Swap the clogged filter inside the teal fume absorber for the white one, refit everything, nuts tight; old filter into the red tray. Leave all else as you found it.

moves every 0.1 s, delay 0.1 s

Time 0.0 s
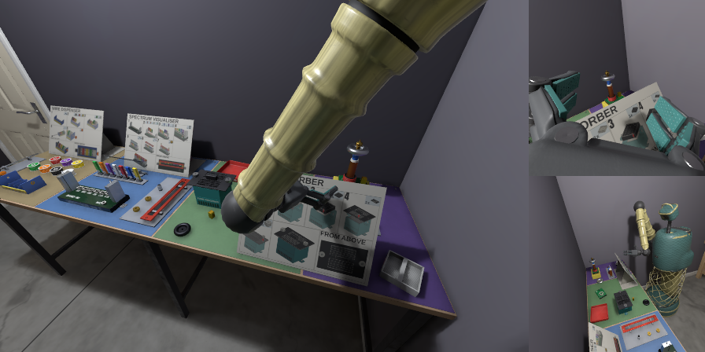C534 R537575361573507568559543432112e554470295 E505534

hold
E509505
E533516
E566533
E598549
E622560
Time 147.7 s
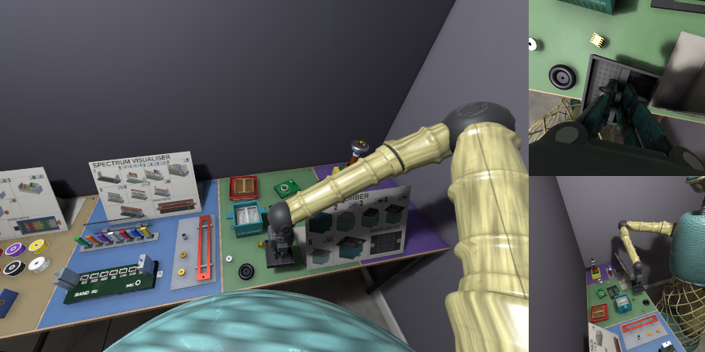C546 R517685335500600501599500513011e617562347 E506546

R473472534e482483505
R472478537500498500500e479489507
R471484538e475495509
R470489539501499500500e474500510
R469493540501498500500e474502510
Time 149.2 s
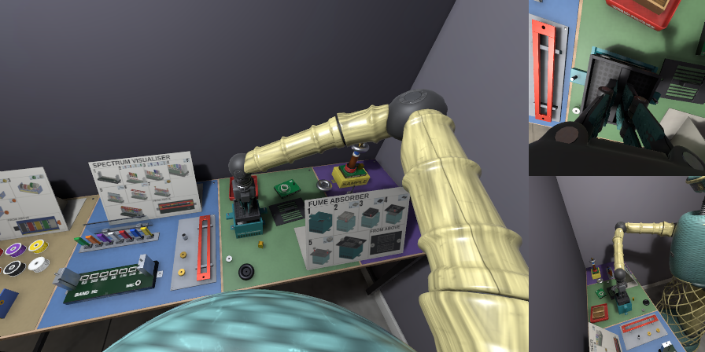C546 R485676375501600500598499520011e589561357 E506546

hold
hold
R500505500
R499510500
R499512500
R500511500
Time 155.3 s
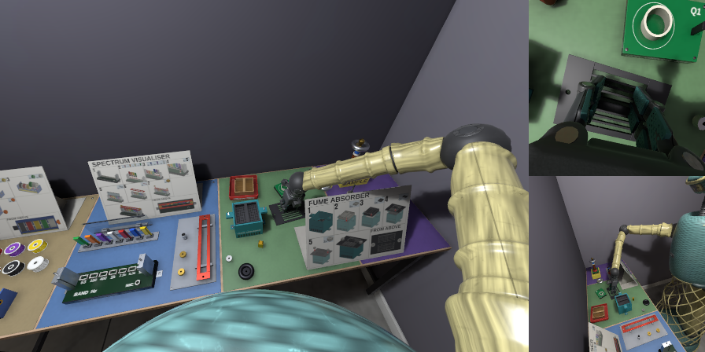C546 R533705399492597523595500531049e624575345 E506546

R499473500e504482497
R499461499500501500500e508477494
R497454498e508473493
R494451498500502500500e504469494
R488452496e499470496
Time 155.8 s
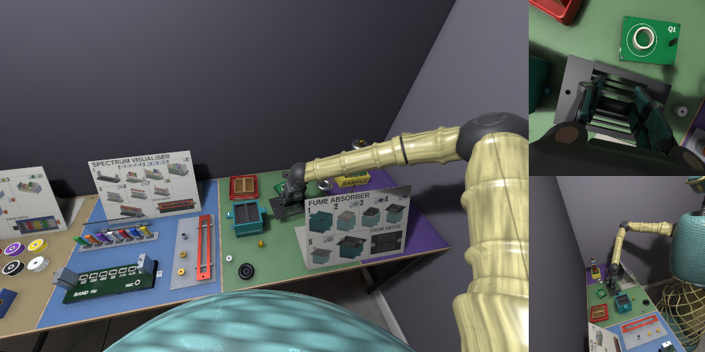C546 R533690398492597524595500531049e627566342 E506546

R481455493499502499500e494473499
R474458491499502499500e489476502
R467466488500502500500e482479506
R461472486500502500500e477483509
R457481483500502500500e471488512
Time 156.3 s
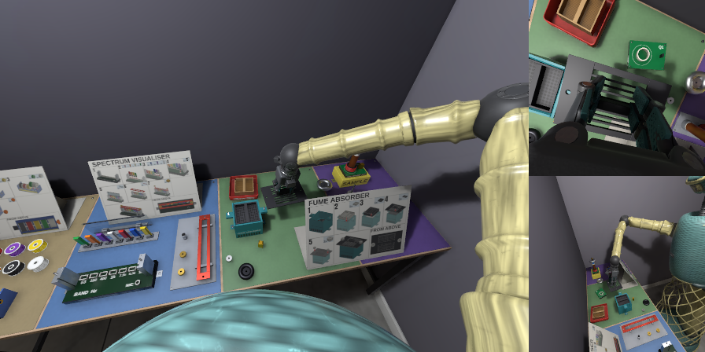C546 R521666394494597524596500527049e623551342 E506546

R455489483500502500500e467493514
R455498482499502500500e464499516
R455505482499502500500e461504517
R457513483500502500500e460511517
R461520485501502501500e464515515
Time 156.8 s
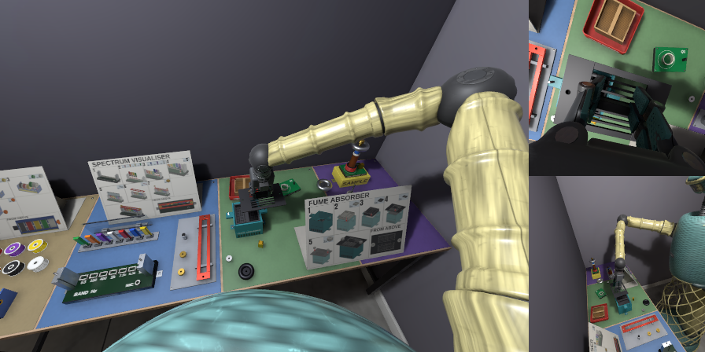C546 R497662384495597524597499523049e603548350 E506546

R472523489e473517511
R484522493500501501500e481517508
R493514497
R499505499
R501501499500500500500
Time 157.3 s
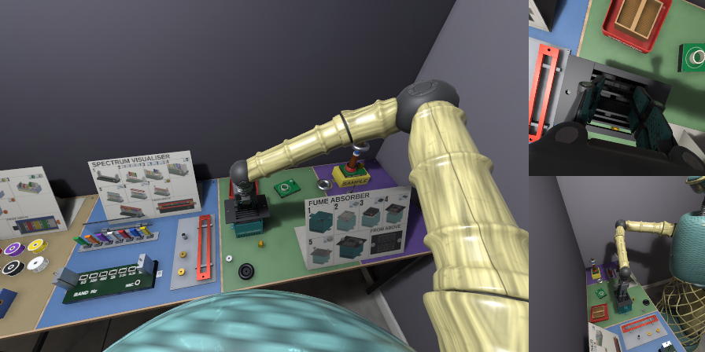C546 R484673378495597524598500520049e590556355 E506546

R500500499
hold
hold
hold
R500504501
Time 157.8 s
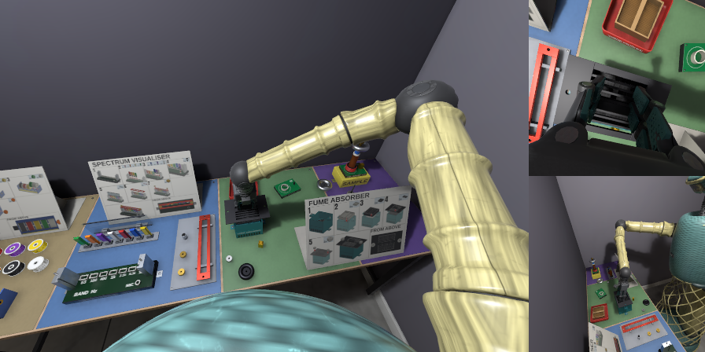C546 R484673378495597524598500520049e590556355 E506546

R499508501
R499509500
R499508500
R500509500e500508501
R500510499e500508501
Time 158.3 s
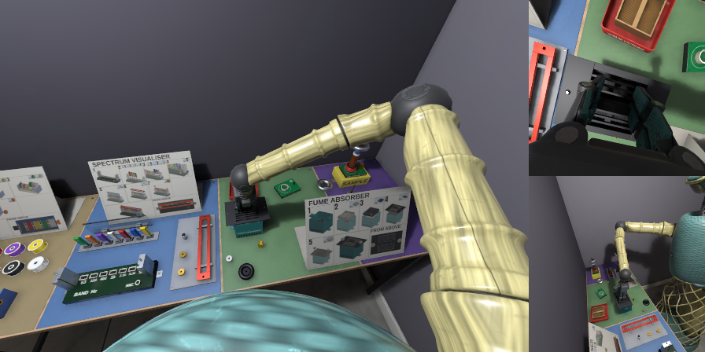C546 R484678379495597524598500520049e589558356 E506546

R500506500e499505501
Re499503501
hold
hold
R500502499500500500519
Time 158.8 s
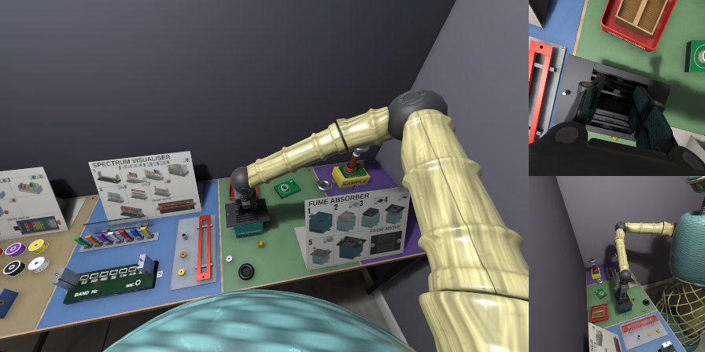C546 R484680379495597524598500520049e589561357 E506546

hold
hold
hold
hold
hold
R500486500
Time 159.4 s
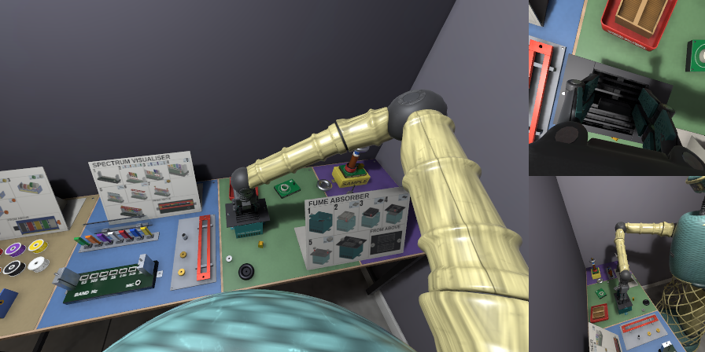C546 R484681379495597524598500520068e589562357 E506546

R499473498e503481496
R495468487498497498500e501479496
R490473473496493497500e496480497
R486488463495491497500e488491501
R483507456494491497474e481503505
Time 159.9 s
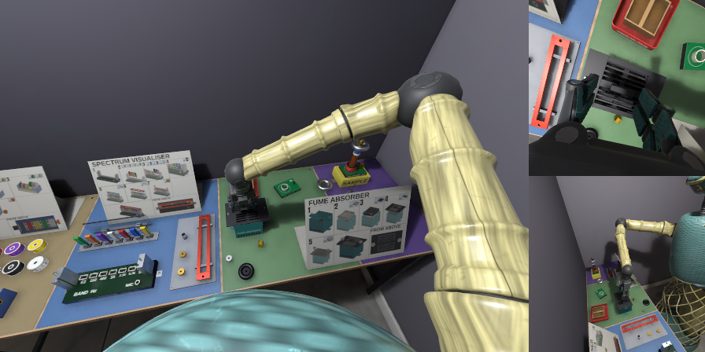C546 R481667371496598521596498527068e589552355 E506546

R483519455494491497500e477511507
R484525455494491498500e476517507
R485528458494491498500e476521507
R485531461494491498500e476525507
R487536465494491498500e475528506
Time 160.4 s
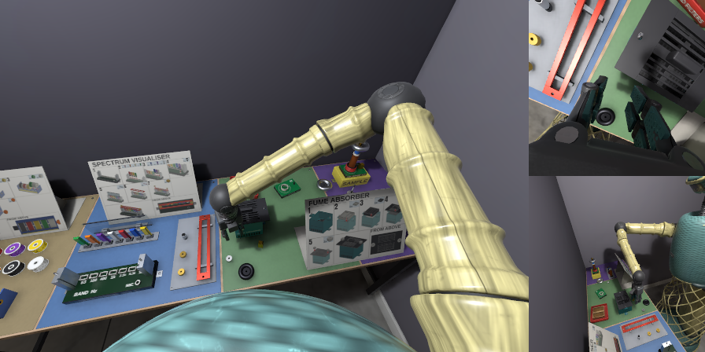C546 R473679346499600509590497543042e576559358 E506546

R489539470494492499500e479529505
R493535479495493499500e484529503
R496528488496494499500e491522502
R498517494e496513501
R499505498
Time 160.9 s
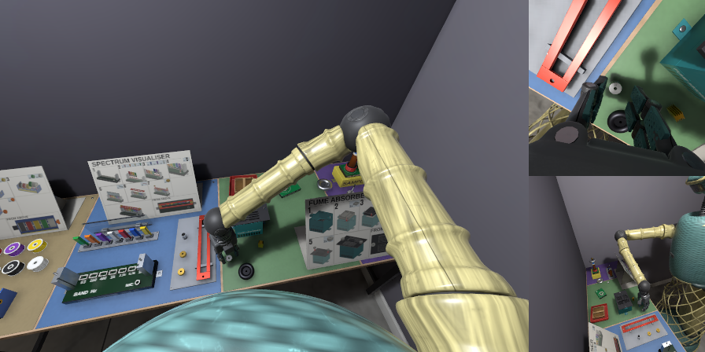C546 R469697334501600500583499555042e566573360 E506546

R500501499
hold
hold
hold
R499509501500499500500
R498517502
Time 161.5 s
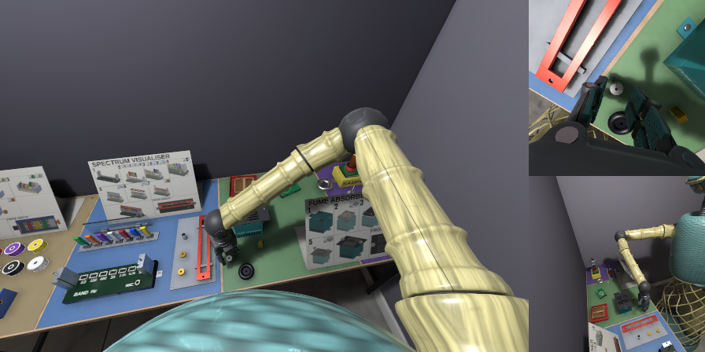C546 R469698334501600500583499555042e565574360 E506546

R499518501
R499513500e500513500
R500507500e503509500
R501502500
hold
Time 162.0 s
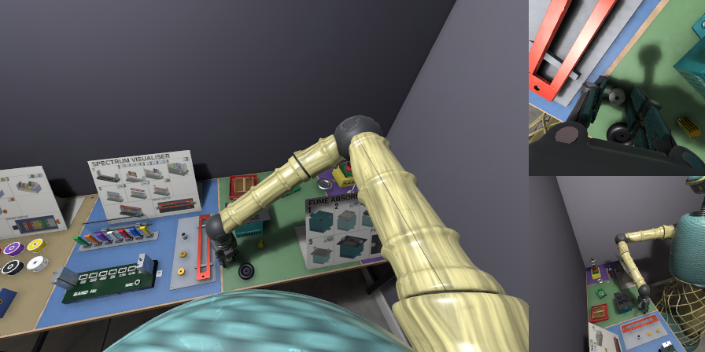C546 R468706334501600500583500556042e564580360 E506546

R499501499500500500460
R499500500500500500460
R500499500500500500464
hold
R500500500
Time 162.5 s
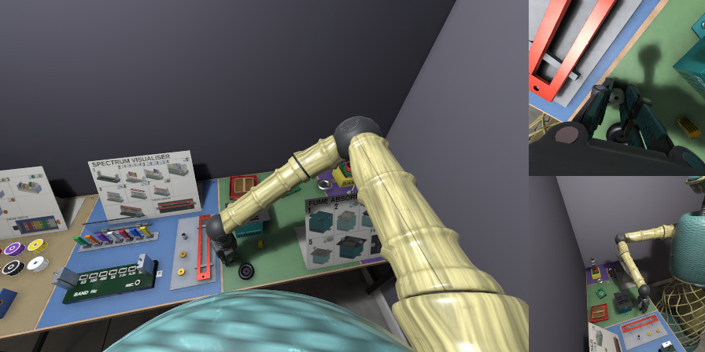C546 R468706334501600500583500556022e564580360 E506546

hold
hold
hold
R500485500500497500500
R500469501500494500500
R499458506500491500500e509468499
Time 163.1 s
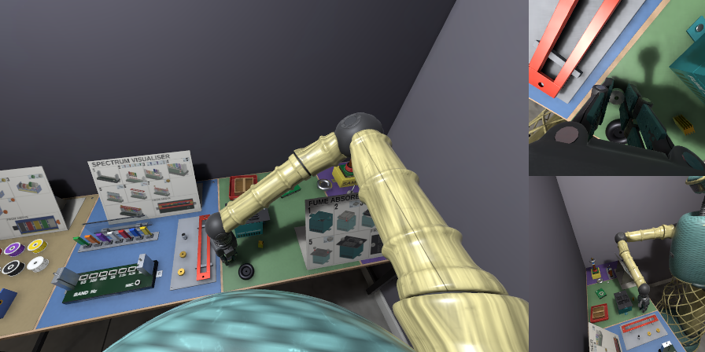C546 R468701335500600500581499558022e564578360 E506546

R499452513500488500500e512468497
R499453524500488500500e513468496
R498457533499488500500e513472496
R497463540499488500500e513480497
R497470544500488500500e509486497
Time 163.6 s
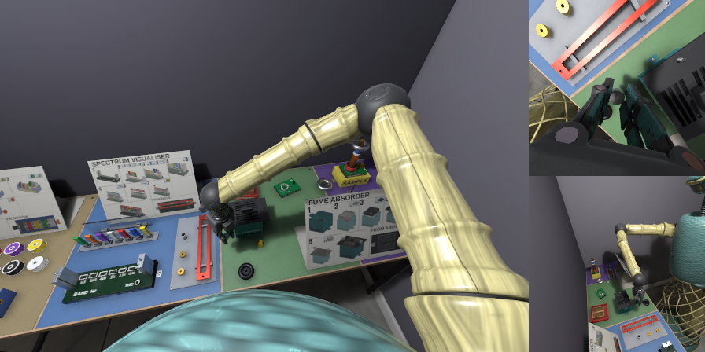C546 R467677347500600500566500575022e570560359 E506546

R497479548501488500500e506493498
R497488549501488500500e502502500
R498504539500490500500e498510502
R498517524500492500500e494516503
R499514511501495500500e496512502
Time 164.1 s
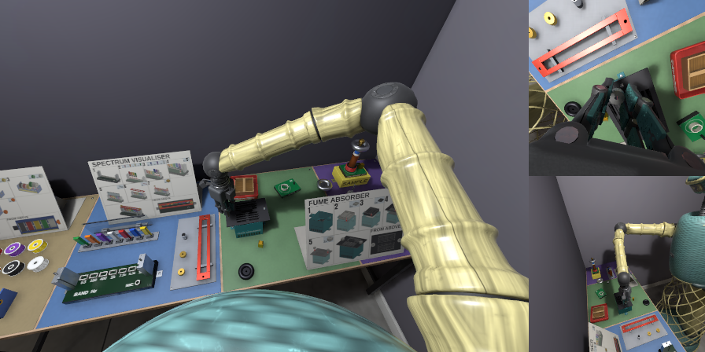C546 R466671370500600499549501587022e573559359 E506546

R500506502
hold
R500500499
hold
hold
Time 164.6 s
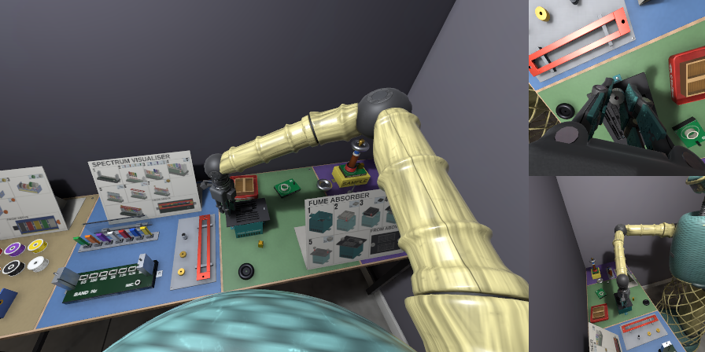C546 R465674372500600500547500589022e572562359 E506546

hold
hold
R500504499
R500508499
R499508499
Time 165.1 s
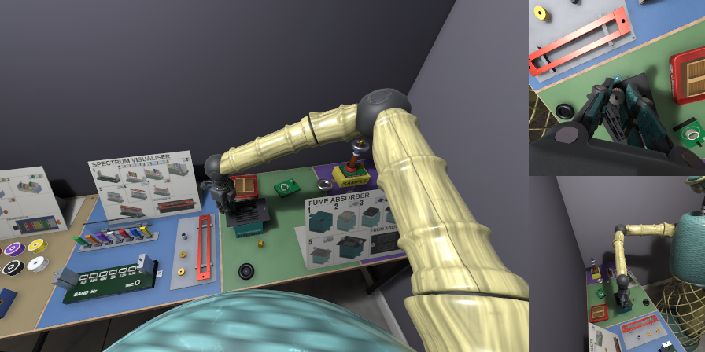C546 R465675372500600500547500588022e572562359 E506546

R499506500
R500506500
R500506500
R500505500
hold
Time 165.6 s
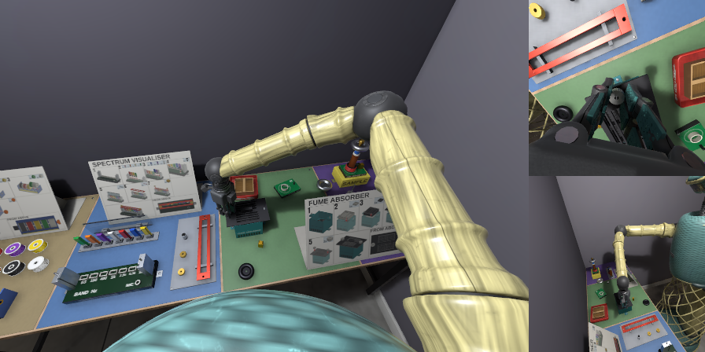C546 R465678372500600500547500589022e570564360 E506546

hold
R500505500500522500500e501502500
R500505500500544500500e499500500
R500505500500551500500e499499500
R500505500500551500500e498498500
R500505500500552500500e497498500
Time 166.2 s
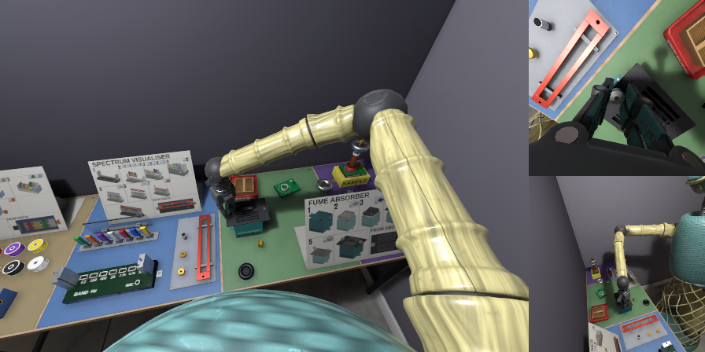C546 R465678372500600500584500554022e570563360 E506546

R500505500500552500500e496498500
R500505500500552500500e496498500
R499504500500552500500e496497500
R499504500500552500500e495496500
R499504500500552500500e494497500
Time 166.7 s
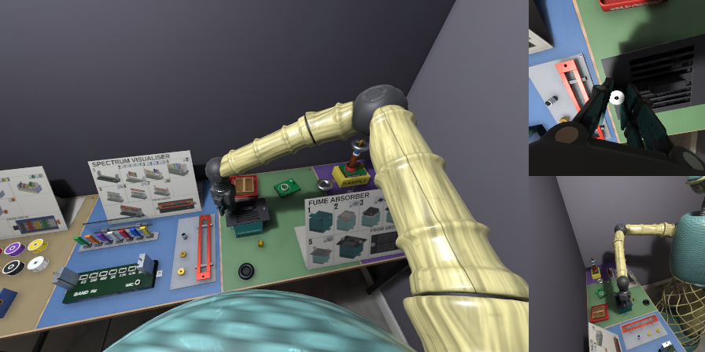C546 R465678372500600500591500459022e569560359 E506546

R499504500500552500500e494497500
R499504500499552500500e494496500
R499504500499552500500e494493499
R499504500500551500500e493493499
R499504500500551500500e494493499
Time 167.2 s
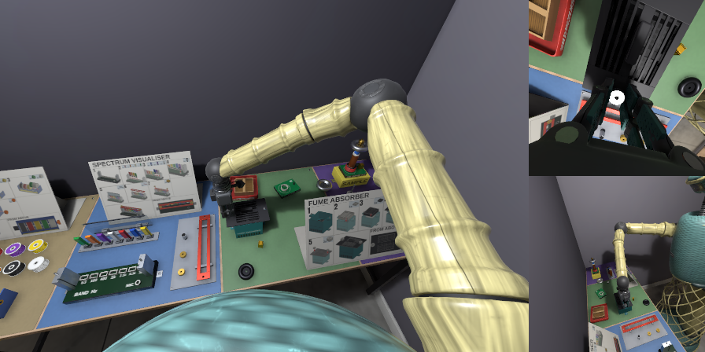C546 R465678372500600500516500401022e566556359 E506546

R499504500500552500500e492493499
R499504500500553500500e491493499
R499504500499552500500e491492499
R499504501499551500500e490490498
R499503501500552500500e490491498
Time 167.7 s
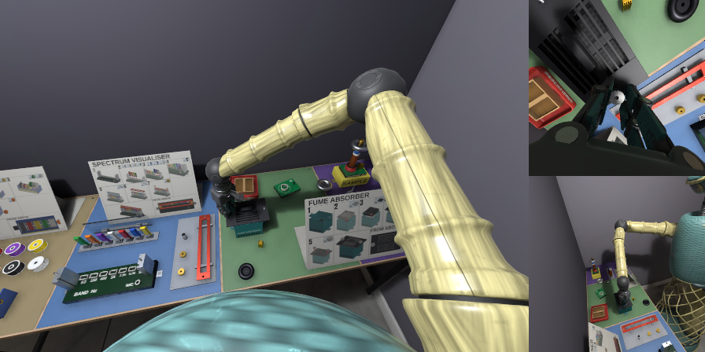C546 R465678372500600500426500432022e562551358 E506546

R499503501500552500500
R499503501500552500500e488490498
R499503500500552500500
R499503501500552500500e486487496
R500503500500552499500
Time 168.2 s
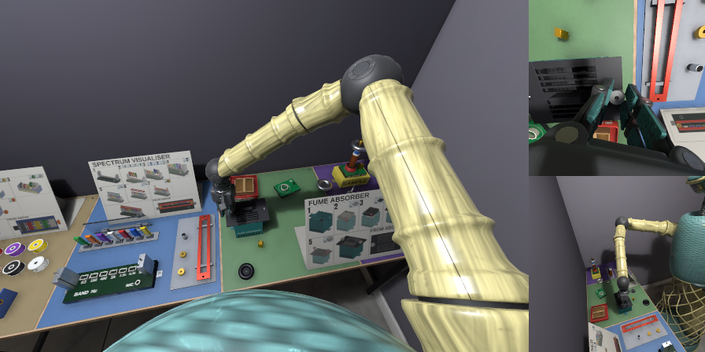C546 R465678372499600500403499524022e557544356 E506546

R500503500500552500500e483486495
R500503500499552500500
R500503500499548500500e482486494
R500503500500530499500
hold
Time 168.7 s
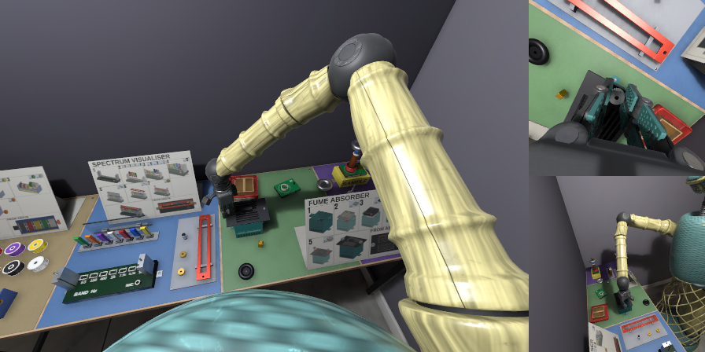C546 R465678372499600500465500594022e548535353 E506546

R500503500500502500500
hold
R500503500500500500514
hold
hold
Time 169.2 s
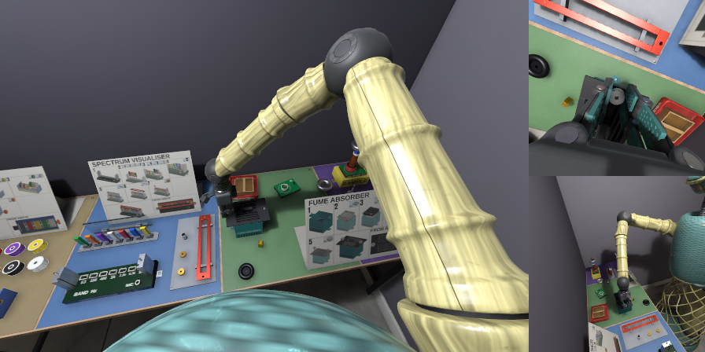C546 R465678372500600501473499596024e546534352 E506546

hold
R500499500500497500500e505504502
R500499500500478500500e512511505
R500500500500458500500
R500501500500450500500e518515506
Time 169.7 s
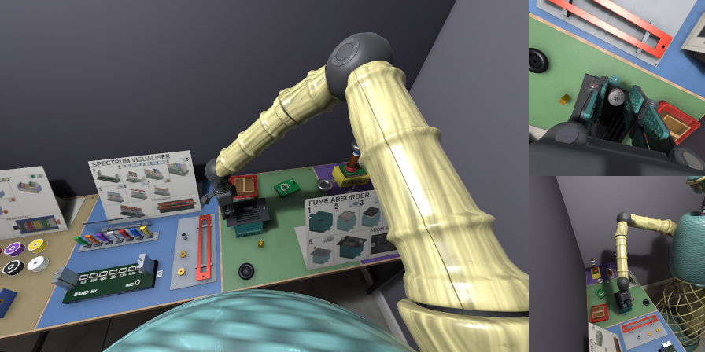C546 R465679372500600501460500591036e549536353 E506546

R500500500500449500500e519517506
R500500499500448500500e517518506
R499500499500448500500
R500500500500448500500e512515504
R499499500500448500500
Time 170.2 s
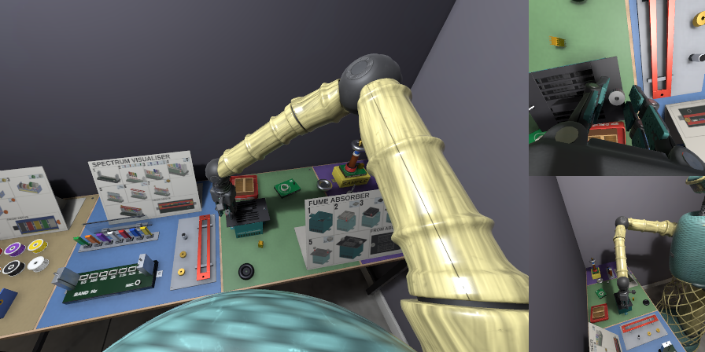C546 R465679371500600500401500517036e557545356 E506546

R500500500500450500500e511514503
R500500500500451501500
R500501500500451500500e509511502
R500499500500451500500
R500499500500451500500e507508501
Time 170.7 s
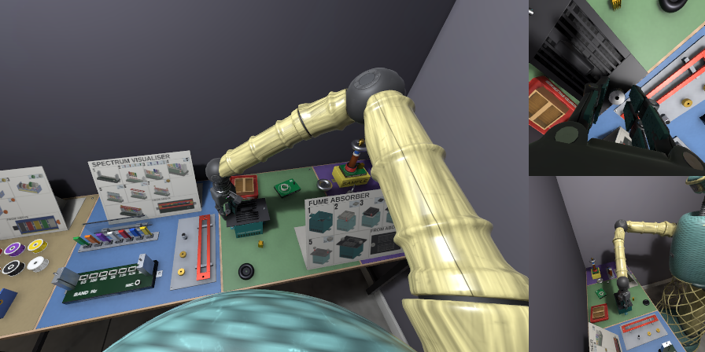C546 R465679372500600500431500428036e563552358 E506546

R500500499500450500500e506511502
R500501499500450500500
R500500500500451501500e505508501
R499500500500451500500e507510501
R500500500501451500500
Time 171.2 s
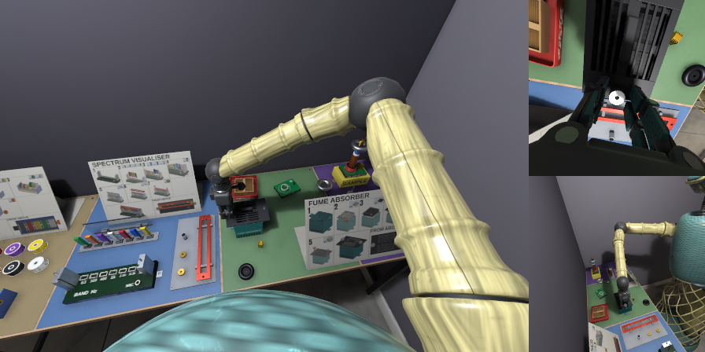C546 R465679371500600499519499402036e566557359 E506546

R500499500501451501500e503507501
R500499500500451500500
R500500500500451500500e503508501
R500500500500451500500
R500500500500451500500e505505500
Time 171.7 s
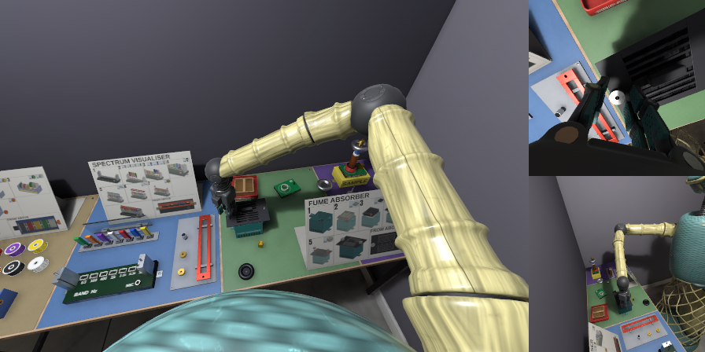C546 R465679372500600500591500458036e568561359 E506546

R499499499500451500500e505506500
R500500499500450500500
R500500500500451500500e504503500
R500500500500451500500e505506500
R500500500500451500500
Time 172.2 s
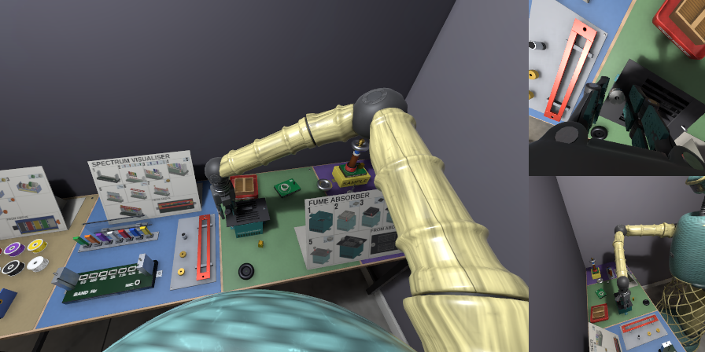C546 R465678371501600500587500549036e570563359 E506546

R500499500500454501500e504502500
R499499500500472500500
R500500500500491500500
hold
R500500500500500500464
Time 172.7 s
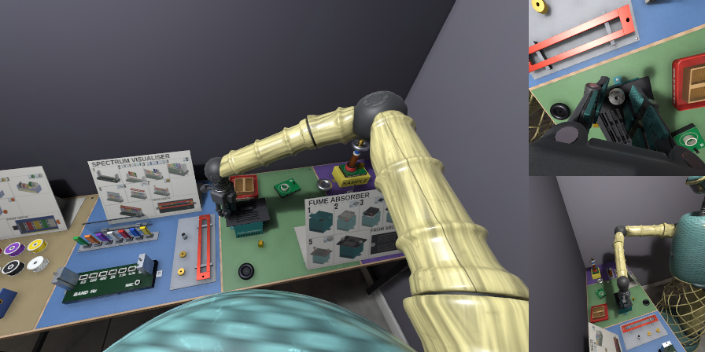C546 R465678371500600500541500591036e571564359 E506546

hold
hold
hold
R499500500500504500500
R499500500500521500500e501500500
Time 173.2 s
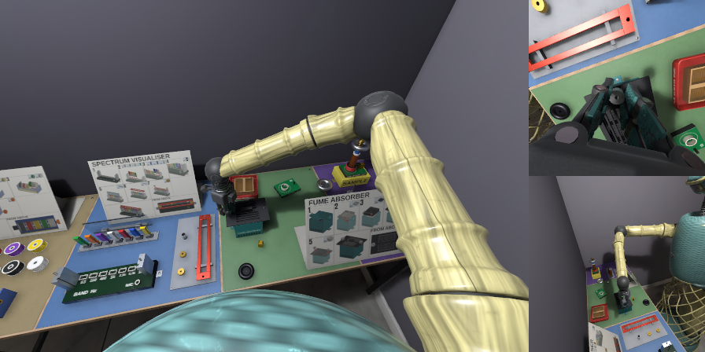C546 R465678371500600500541500591022e571564359 E506546

R499500500500540500500e500499500
R499500500500548500500e499498500
R499500500500549500500
R499500500500549500500e497497500
R499500500500549500500
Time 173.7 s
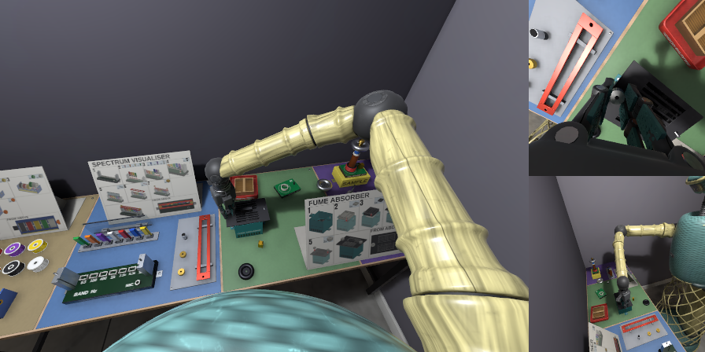C546 R465678371500600500590500544022e570563359 E506546

R499500500500549500500e497497500
R499500500500550500500
R499500500500550500500e498494499
R499500500500549500500
R499500500500549500500e496496500
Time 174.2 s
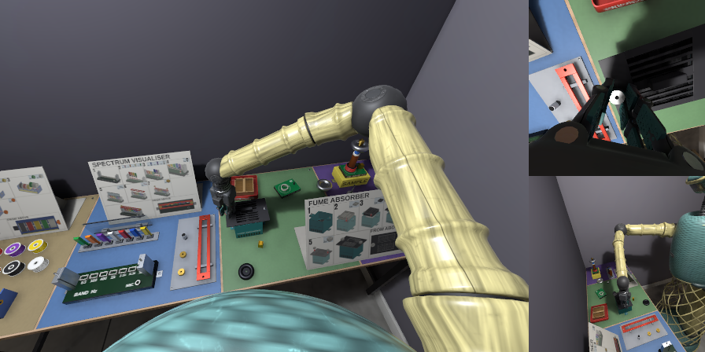C546 R465678372500600500588500452022e568560359 E506546

R499500500500549500500
R499500500499549500500e497493499
R499500500499549500500e496495499
R499500500500550500500e496494499
R499500500500549500500
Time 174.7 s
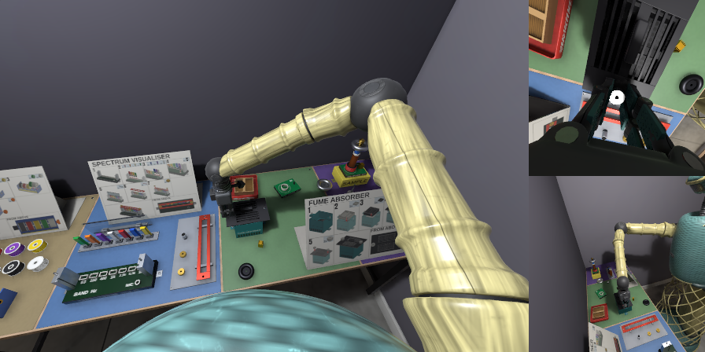C546 R465678372500600500512500401022e566556359 E506546

R499500500500549500500e494492499
R499500500500549500500
R499500500499549500500e494492499
R499500500499549500500e494491498
R499500500500550500500e493490498
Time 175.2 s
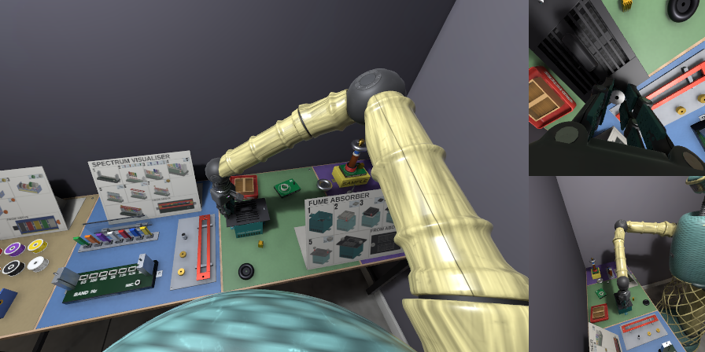C546 R465678371500600500426500432022e563552358 E506546

R499500500500550500500
R499500500500551500500e490487497
R499500500500552500500
R499500500500552500500e489486496
R499500500500552500500
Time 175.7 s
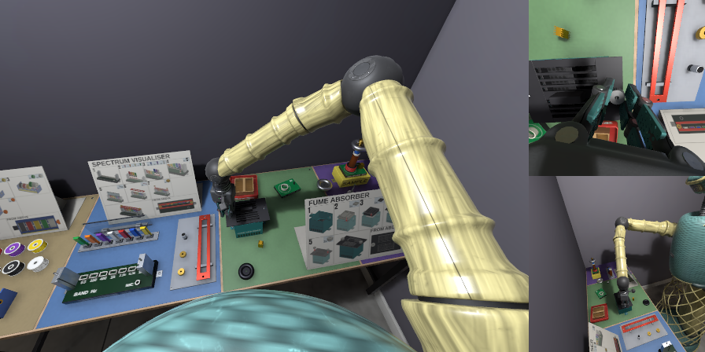C546 R465678371500600500403500523022e557544356 E506546

R499500500500552500500e486485495
R499500500500551500500
R499500500500548500500e484484494
R499500500500530500500
hold
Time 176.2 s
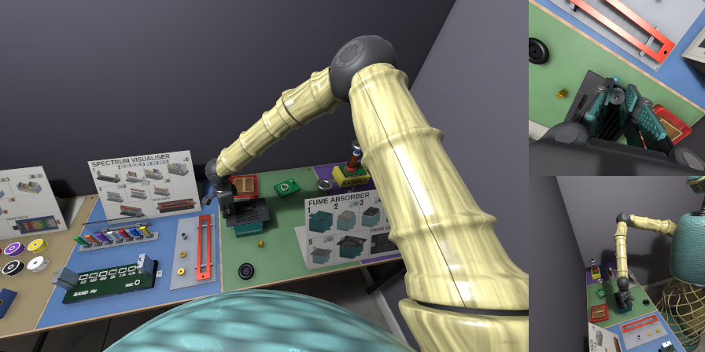C546 R465678372500600500465500594022e549536353 E506546

hold
hold
R499500500500500500514
hold
hold
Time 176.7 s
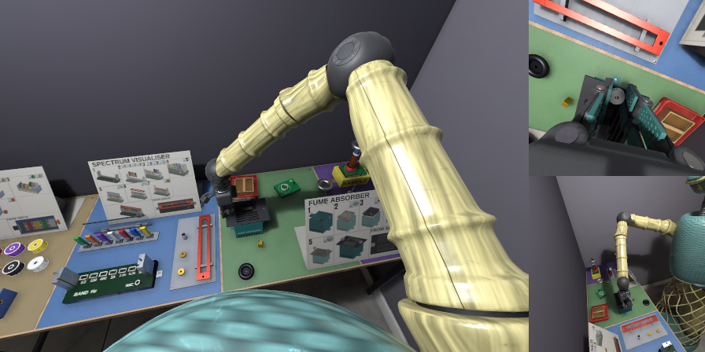C546 R465678372500600501474499596028e548535353 E506546

hold
R501500499500488500500
R500500499500466500500e514512505
R500500500500452500500e519518507
R501500501500449500500e518517506
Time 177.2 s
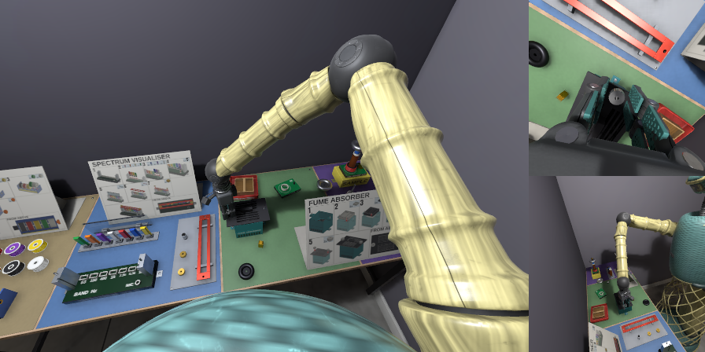C546 R465678371500600500451500587036e551538354 E506546

R500500500500448500500e515516505
R499500499500448500500e514517505
R500500500500449500500
R500500500500448500500e511513503
R500500500500449500500
